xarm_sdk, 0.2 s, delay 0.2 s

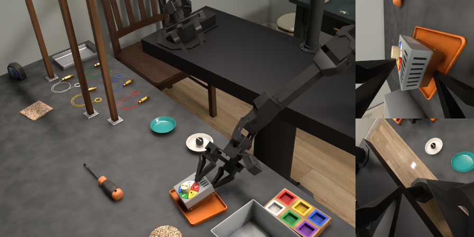R 326 -122 245, 0 55 -84, 82 -47 -31, 44. L 610 180 57, 80 -10 -59, -57 19 -80, 66. Camera 1207 769 970, -51 -59 -63, -71 70 -7
right.set_servo_cartesian([325.6, -122.4, 245.0, -159.6, -26.9, 50.6])
right.set_gripper_position(573)
left.set_servo_cartesian([610.1, 180.0, 57.3, -126.4, 5.2, -101.2])
left.set_gripper_position(850)

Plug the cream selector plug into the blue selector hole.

right.set_servo_cartesian([325.6, -122.2, 245.0, -159.6, -26.9, 50.6])
left.set_servo_cartesian([583.8, 180.6, 85.7, -125.5, 5.1, -101.7])
